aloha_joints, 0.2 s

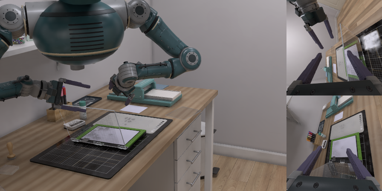R joints -17 50 -91 141 -73 -94 -34, 146 -158 986, 82 -6 -57, -50 -55 -67, 78. L joints -26 41 -33 129 -103 37 -144, 139 -22 994, 13 -92 -36, -32 30 -90, 80. Torso joints 684. Camera -1189 189 1410, 91 -30 -30, -33 -94 -3
[-0.446, 0.710, -0.576, 2.254, -1.795, 0.648, -2.519, 1.00, -0.298, 0.875, -1.588, 2.457, -1.276, -1.646, -0.591, 0.98, 0.684]

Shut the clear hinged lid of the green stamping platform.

[-0.352, 0.583, -0.612, 2.246, -1.965, 0.693, -2.366, 1.00, -0.297, 0.876, -1.588, 2.459, -1.275, -1.645, -0.591, 0.98, 0.684]
